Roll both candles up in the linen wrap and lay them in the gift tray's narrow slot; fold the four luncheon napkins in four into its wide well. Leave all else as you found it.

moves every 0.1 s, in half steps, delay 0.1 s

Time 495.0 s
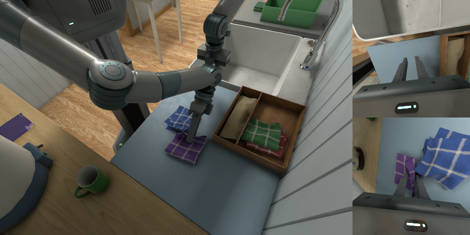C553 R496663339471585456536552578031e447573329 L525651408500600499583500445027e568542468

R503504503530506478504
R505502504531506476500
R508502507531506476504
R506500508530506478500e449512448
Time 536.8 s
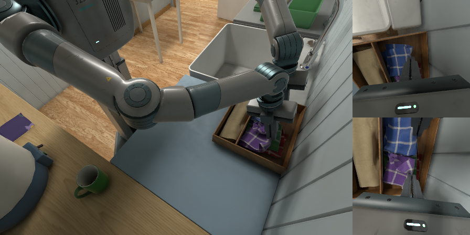C553 R570650330529595487579469447004e468578318 L590651359523595479579469447003e559558453

R505512491503508500500 L507516492
R509516487504510501500 L508522491
R510518485506512500500 L511524491500500500500
R507516485504512498500 L508524491
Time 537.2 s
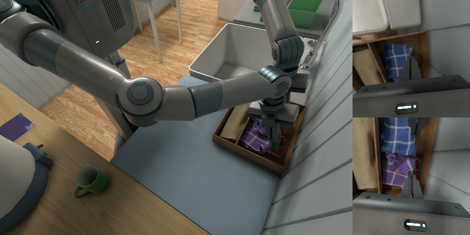C553 R572653328527595488576471442004e469578321 L591655358522595479579470447003e559560450

R506516487504512498500 L507524492502500501500
R505514488503510500500 L505520494
R505514491503508500500 L505520494
R504514493503508500500 L505520497
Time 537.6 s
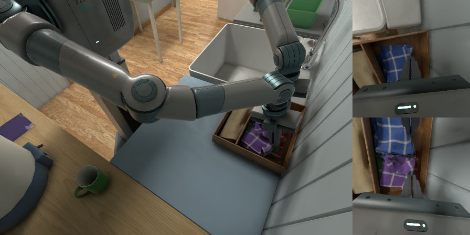C553 R574656326527596488572472437004e471579325 L593659357521595479579471447003e558563448

R502514494503508500500 L504520495502500501500
R502514494503508500500 L503518497
R500512494503508500500 L501516496
R498508496 L498512499
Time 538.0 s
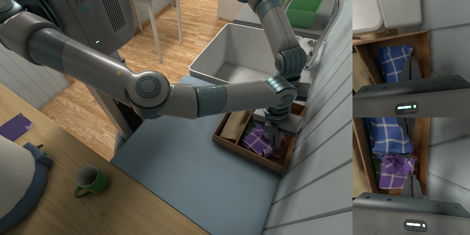C553 R575658325526596489570473433004e472580328 L594663356521596480580472446003e557566446

L497506500500500500500
hold
hold
hold
hold
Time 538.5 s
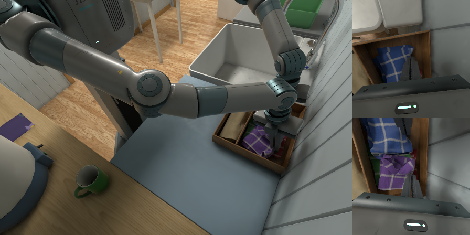C553 R575659325526596489569473432004e473580329 L594664356520596480580472446003e557566445

R497496500498500499503 L498496499500500500510
R497496500498500499507 L500496500498500499508
R497496500497500497500 L500494497497500497500
R497496500498500496505 L501494498498500496505
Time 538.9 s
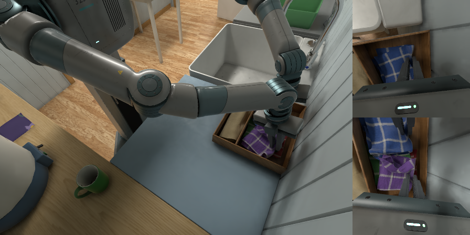C553 R575659325526596488569473433011e473580329 L594663356521596479580471447011e557566446

R496496499498500496500 L500494497498500496500
R497496497498500496506 L498496499497500495506
R497496497498500496500 L498496499
R496496499498500496500 L499498502497500497500
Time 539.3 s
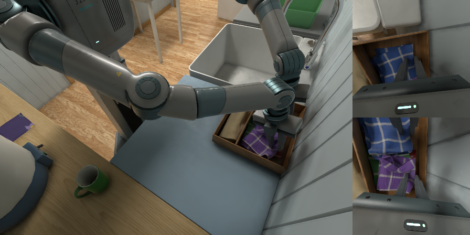C553 R575659324529595487568470433022e471581327 L595663355523595478579468447022e557566446

hold
R496496499498500499500 L496496499498500499500
R494492500498496499500 L496492499
R493486502497494500500 L493486502
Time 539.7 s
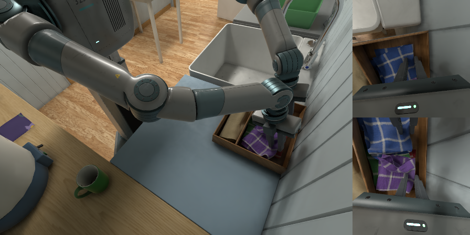C553 R575659324530594486568469434022e471581326 L595663355524594477579467447022e557566447

R489474504497492500500 L490474505e503484500
R486464507497492500500 L485464508
R481452510499492502500 L484450513
R477442512499492502500 L480440514
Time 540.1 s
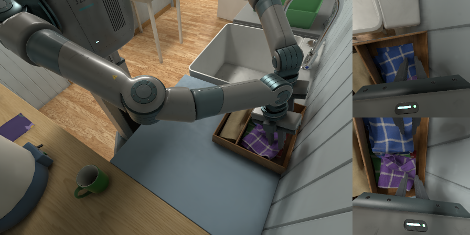C553 R574654325530594486571468437022e469579322 L593658356524594477578467447022e558562449

R473430513497492503500 L477428517
R473428513497492500500 L476424516
R478446510499494502500 L481442513
hold
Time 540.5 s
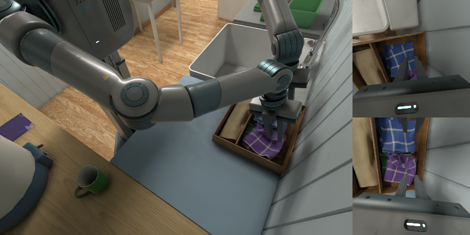C553 R570643327530594486574467441022e467574315 L590647359524594477578467448022e560556455

R493490502 L493490502
hold
hold
hold
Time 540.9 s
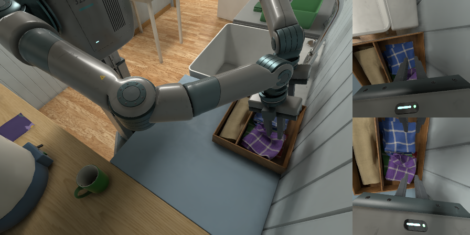C553 R570642328530595486574468441022e467574315 L590646359524594477578467447022e560555455

L484480518504498501506
L470464538510498504512e502470513
L460452553513498506500e504460522
L453454557515500507506
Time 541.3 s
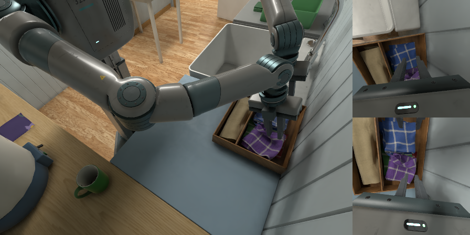C553 R570642328530595486574468441022e467573315 L586641364523596481579471447034e560551458

L448460561513498509500
L443468559513498509514
L436478561512498510500
L434484562511500509515
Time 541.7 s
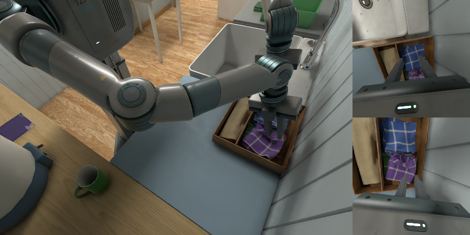C553 R570642328530595486574468441022e467574315 L578636374518598488581478446054e560547464

L430488563508500509500e500488537
L425490565506500511515e499488544
L420492565506500511500e498488546
L414492569506500511514
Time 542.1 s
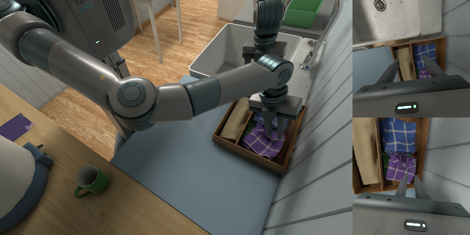C553 R570642328530595486574468441022e467574315 L566634385513599492582485445084e560544473

L410492570508500512500
L406492572508500512515
L402494574508500512500
L398496576506500511515e495500546
